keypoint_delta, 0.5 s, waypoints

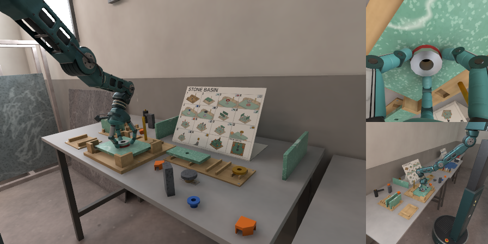R -295 322 914, 1 100 6, 46 -6 89, 57, tips 0 -37 153, 32 18 152, -32 18 153. Base. Camera 383, -2 26 96, 100 7 0

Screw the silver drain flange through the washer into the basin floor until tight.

R499500500578498510423501491t500501500i500500500m500499500 B500500500
